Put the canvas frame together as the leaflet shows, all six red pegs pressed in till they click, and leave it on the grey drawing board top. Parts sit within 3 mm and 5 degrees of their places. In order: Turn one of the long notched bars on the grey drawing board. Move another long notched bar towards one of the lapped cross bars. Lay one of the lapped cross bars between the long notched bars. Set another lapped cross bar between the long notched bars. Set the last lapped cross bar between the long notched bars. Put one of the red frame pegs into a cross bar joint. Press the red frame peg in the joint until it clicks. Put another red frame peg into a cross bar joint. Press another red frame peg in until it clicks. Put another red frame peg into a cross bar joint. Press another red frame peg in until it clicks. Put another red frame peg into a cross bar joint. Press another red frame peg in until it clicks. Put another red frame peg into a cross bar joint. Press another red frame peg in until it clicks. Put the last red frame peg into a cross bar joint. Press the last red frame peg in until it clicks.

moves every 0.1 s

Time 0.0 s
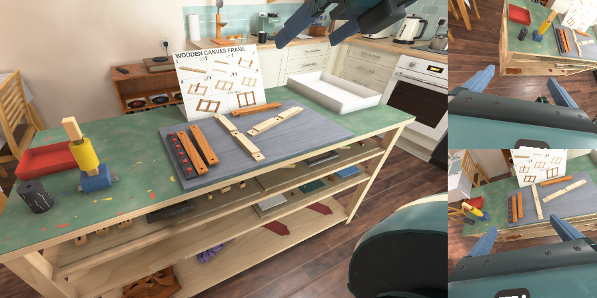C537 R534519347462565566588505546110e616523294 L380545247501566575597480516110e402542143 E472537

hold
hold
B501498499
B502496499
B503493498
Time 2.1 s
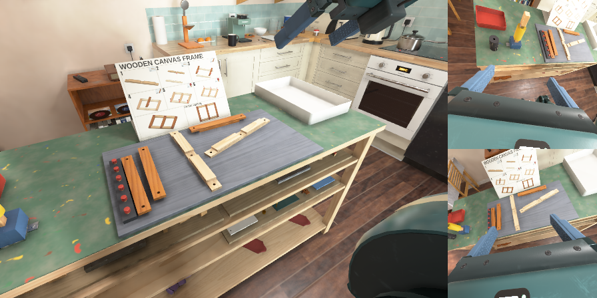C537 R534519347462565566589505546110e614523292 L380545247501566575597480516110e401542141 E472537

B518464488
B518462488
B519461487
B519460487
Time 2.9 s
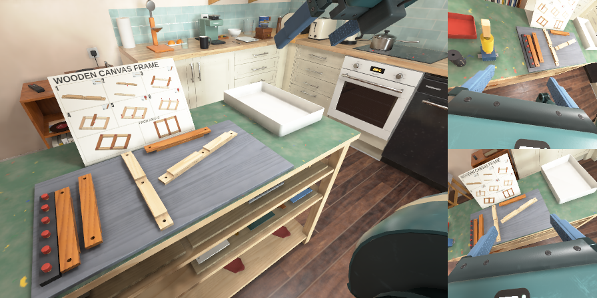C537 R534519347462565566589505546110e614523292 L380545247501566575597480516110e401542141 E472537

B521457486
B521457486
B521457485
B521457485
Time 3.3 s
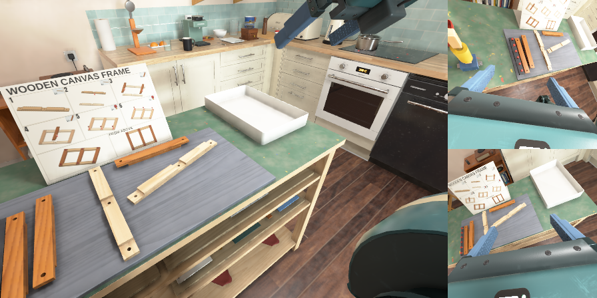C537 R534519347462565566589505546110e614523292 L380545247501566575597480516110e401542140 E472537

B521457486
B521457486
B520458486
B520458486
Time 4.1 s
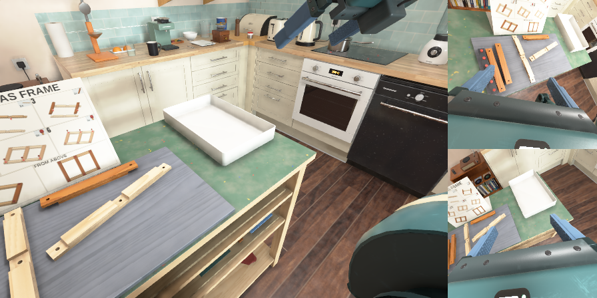C537 R534519347462565566588505546110e614523292 L380545247501566575597480516110e401542141 E472537

B519462487
B518462488
B517463488
B517465488
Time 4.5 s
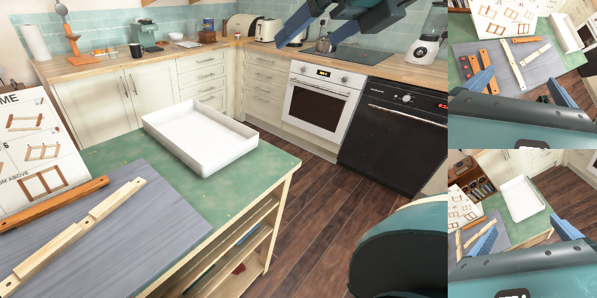C537 R534519347462565566588505546110e614523292 L380545247501566575597480516110e401542141 E472537

B517466489
B516468490
B515469490
B514471490
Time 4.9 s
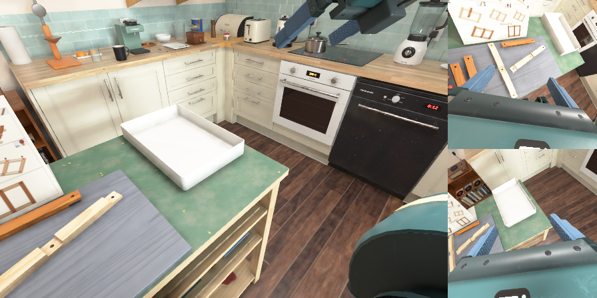C537 R534519347462565566588505546110e614523293 L380545247501566575597480516110e401542141 E472537

B514473491
B513474491
B512476492
B511478493
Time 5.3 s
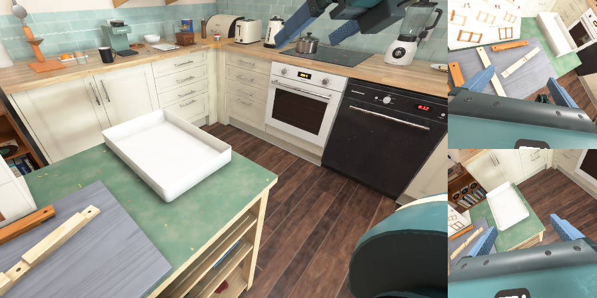C537 R534519347462565566588505546110e615523293 L380545247501566575597480516110e401542142 E472537

B510480494
B509481494
B508483494
B507486495
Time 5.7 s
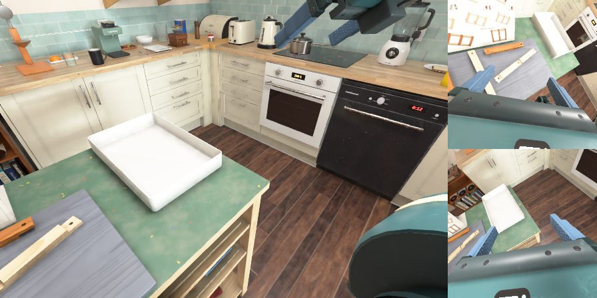C537 R534519347462565566588505546110e615523293 L380545247501566575597480516110e402542142 E472537

B506488496
B505490497
B504492497
B503494498
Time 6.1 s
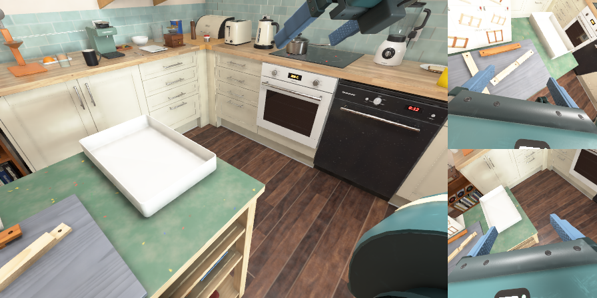C537 R534519347462565566588505546110e615523293 L380545247501566575597480516110e402542143 E472537

hold
hold
hold
E502500
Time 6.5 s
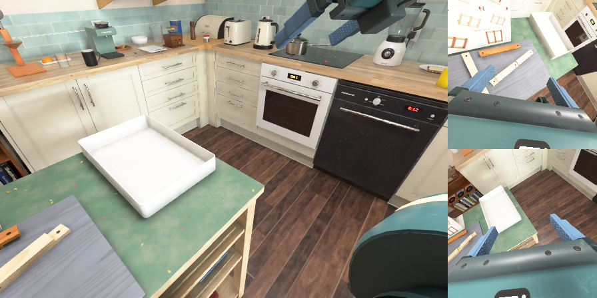C537 R534519347462565566588505546110e616523294 L380545247501566575597480516110e402542143 E472537

E515502
E539505
E572508
E604512
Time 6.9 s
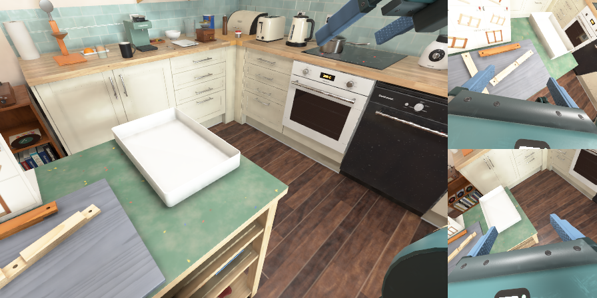C538 R554518340474565571595505530110e625523272 L385545268514566573598480498110e388542162 E482538

E631515
E649517
E659518
E658518
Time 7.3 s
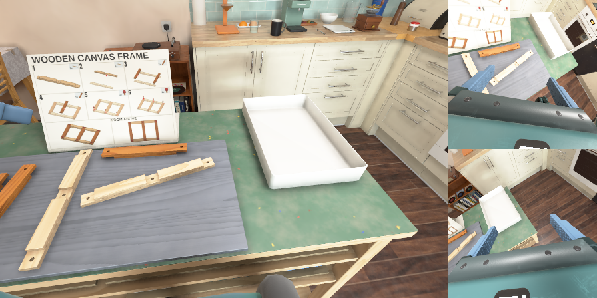C542 R608517288520565573595505469110e627521192 L429543328554566552579480442110e370540240 E517542

E646517
E624515
E595511
E560507
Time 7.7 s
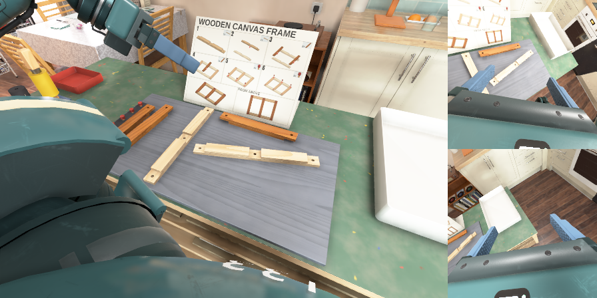C545 R623516228554565554568505426110e592520135 L486542351573566518540480411110e392539303 E547545

hold
hold
hold
hold
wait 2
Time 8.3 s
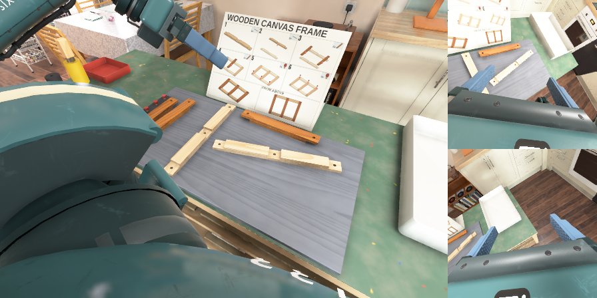C546 R622515220557565550562505422110e585520129 L495542352574566513534480408110e397539310 E551546

L499506502500498501460
L497514505499496503460
L494526510499492506460
L493535513498489507460
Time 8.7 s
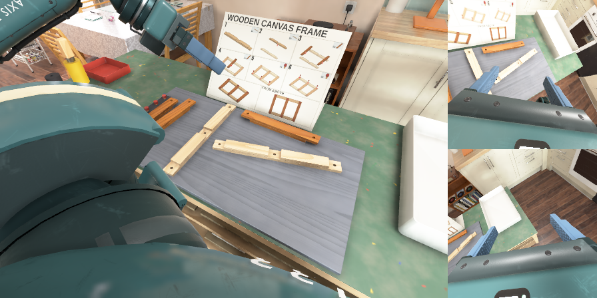C546 R622515220557565550562505422110e585520129 L494547354570569517540481410088e396538309 E551546

L491543515498487509460
L489546517498485510466e500490498
L489548518498485510500e502490503
L489548518497485510500e505489509
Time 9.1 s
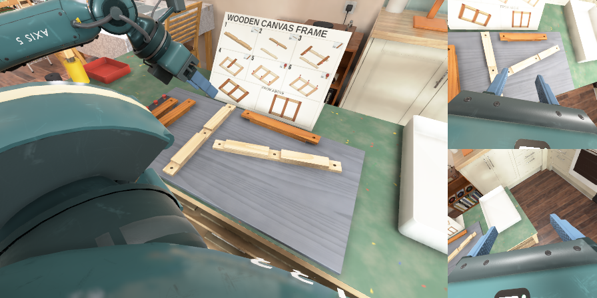C546 R622515220557565550562505422110e585520129 L490566361556578527560485421052e396534307 E551546

L489549517497485511500e508489515
L489548516498485511500e509492518
L489548516498485510500e511495521
L489548516497485510500e513499525
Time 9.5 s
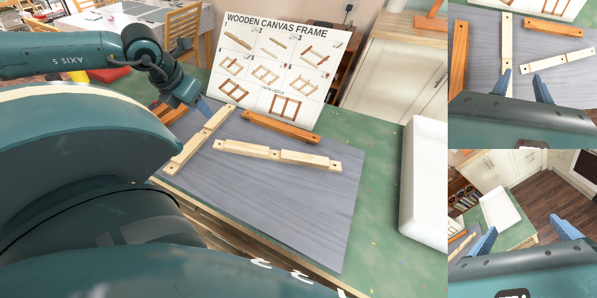C546 R622515220557565550562505422110e585520129 L485586368536587534577493437045e399530314 E551546

L490547514498487509500e514502525
L492544510499489507500
L495534506499493504500
L497521503499497502500
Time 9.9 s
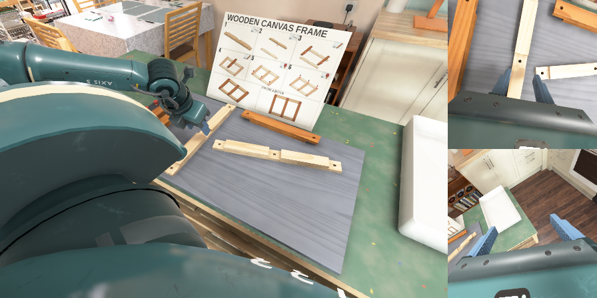C546 R622515220557565550562505422110e585520129 L482604373522590537586499449045e405531323 E551546

L499510501
hold
hold
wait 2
L499503503
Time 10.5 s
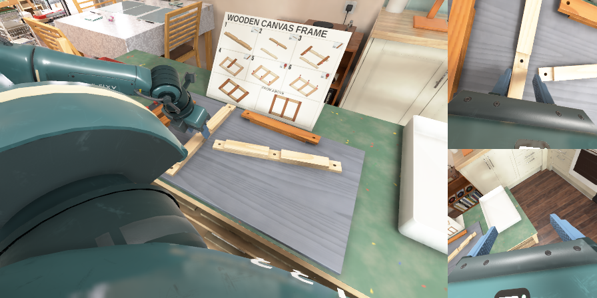C546 R622515220557565550562505422110e585520129 L482607373521591536587500450045e406531324 E551546

L498507506500499500500
L498512505
L500515501
L500515499
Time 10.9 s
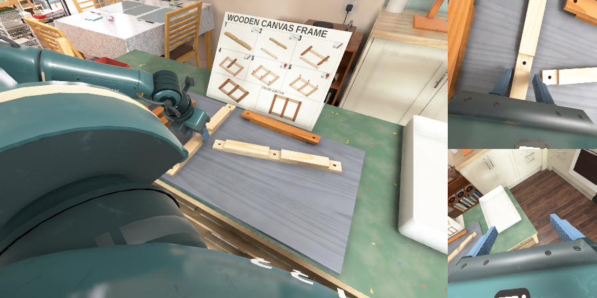C546 R622515220557565550562505422110e585520129 L481611375521591536587500451045e407532326 E551546

L500512500
L500507500
hold
hold
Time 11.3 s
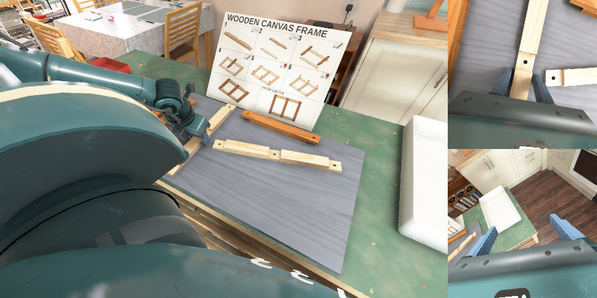C546 R622515220557565550562505422110e585520129 L481614375521591537587500451045e408532327 E551546

L500500500500500500460
L500500500500500500460
L500500500500500500460
L500500500500500500463
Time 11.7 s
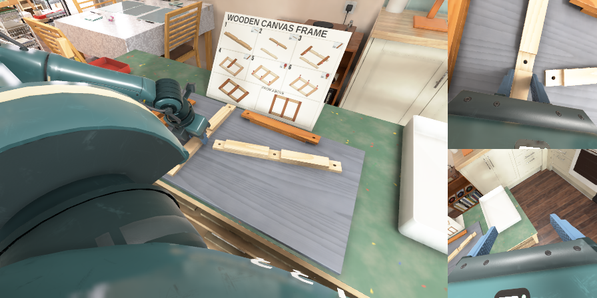C546 R622515220557565550562505422110e585520129 L481614375521591537587500451034e408532327 E551546

hold
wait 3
L500492500
L500484500
L500479499500502500500
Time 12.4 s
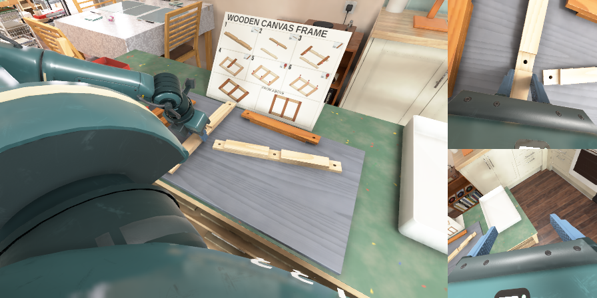C546 R622515220557565550562505422110e585520129 L481610374521591536587500450033e407532326 E551546

L500479498500504500500
L500482495501509500500
L500487491501514500500
L500492488500517500500e491497487
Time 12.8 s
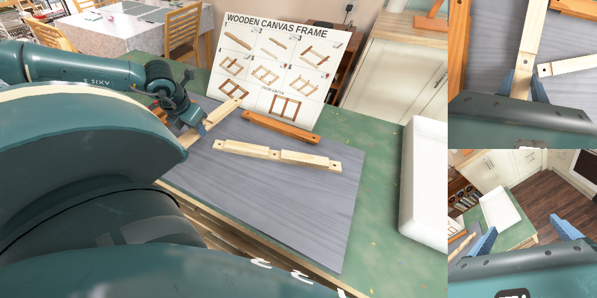C546 R622515220557565550562505422110e585520129 L481604372526591533578500438033e404530322 E551546

L500494487500519500500
L501495487500520499500
L500496486500520500500
L500497486500519500500
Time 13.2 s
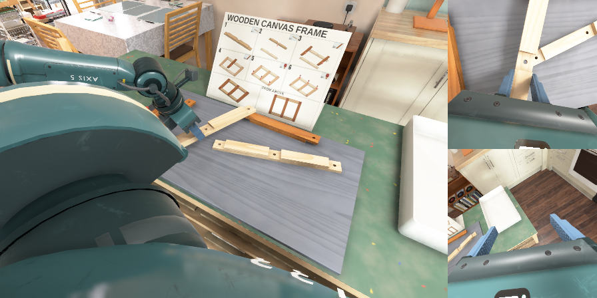C546 R622516220557565550562505422110e585520129 L481602366534591524558500418033e401528317 E551546

L499498486500519500500
L499499486500520500500
L499499486501520500500
L499500486500520499500e497502494
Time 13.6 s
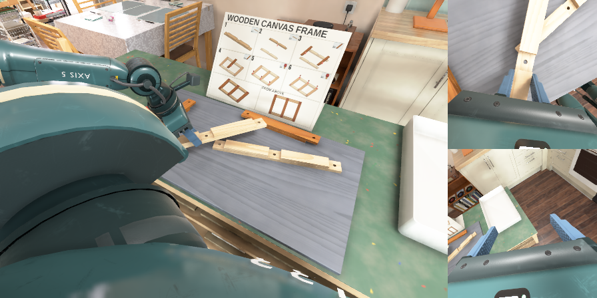C546 R622516220557565550562505422110e585520129 L481602360540591514532500405033e400527315 E551546

L499500486500520499500e496504494
L499500486500520500500
L499500485501520500500
L498502485500519500500
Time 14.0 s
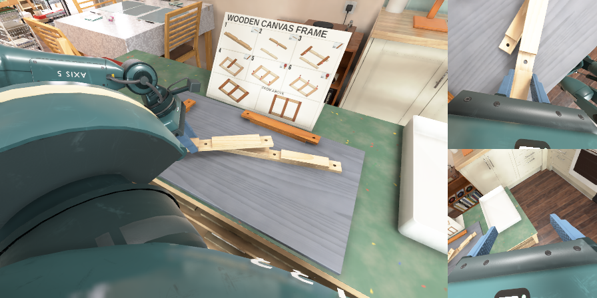C546 R622516220557565550562505422110e585520129 L480602354542591502504500400033e399528313 E551546

L498502485500519500500
L498503486500520500500
L498504486500520500500
L498506486500520500500
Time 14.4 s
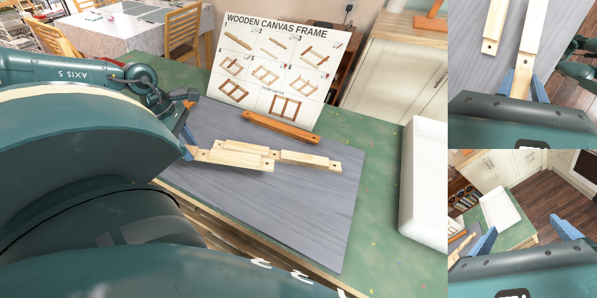C546 R622516220557565550562505422110e585520129 L480604348541591490476500403033e399528313 E551546

L498508486500519500500e501507504
L498512487500518500500e501506505
L498515488500516500500
L498517491500511500500
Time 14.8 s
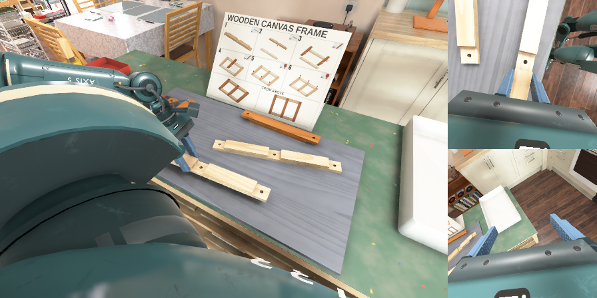C546 R622516220557565550562505422110e585520129 L479609342537591480453500412033e400530316 E551546

L499516495500506500500
L499510498
hold
hold
L500500500
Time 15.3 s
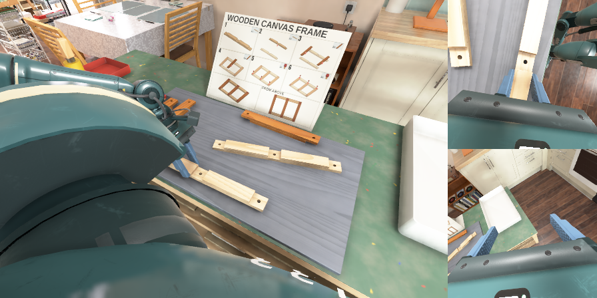C546 R622516220557565550562505422110e585520129 L479613342536591479450500413033e401531318 E551546

hold
hold
L498503501
L497505501500501501500
L498505501
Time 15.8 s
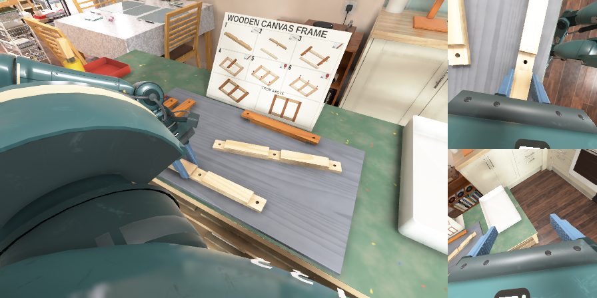C546 R622516220557565550562505422110e585520129 L478614342535591479449499414033e401531318 E551546

L500503501
L500501500
L500500500
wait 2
L500500500500500500513
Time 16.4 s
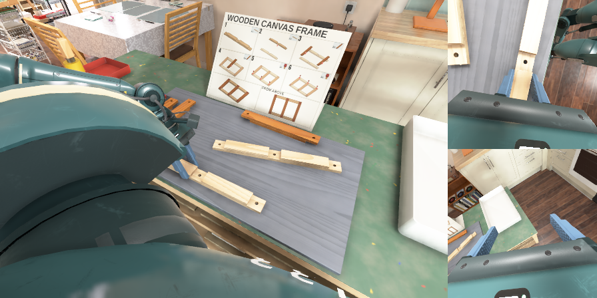C546 R622516220557565550562505422110e585520129 L478615342535591479449499414033e402531319 E551546

hold
hold
hold
hold
hold
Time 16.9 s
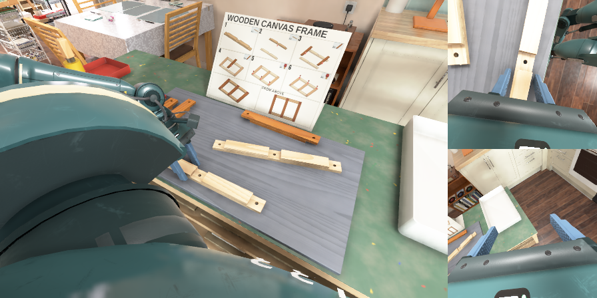C546 R622516220557565550562505422110e585520129 L478615342535591479449499414046e402531319 E551546

L500494500
L501486500
L505477501
L510473503499499500500
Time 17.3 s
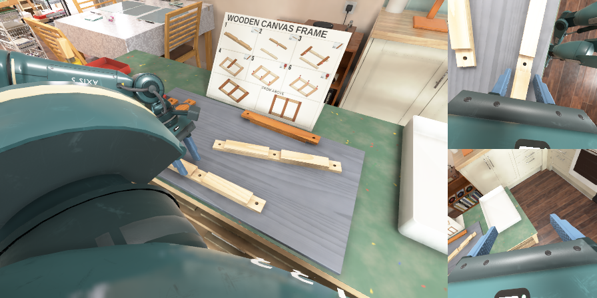C546 R622516220557565550562505422110e585520129 L479608343535591479449500414046e401530317 E551546

L522474507499496500500
L535479511500495499500
L544486514500494498500
L548493516499493498500
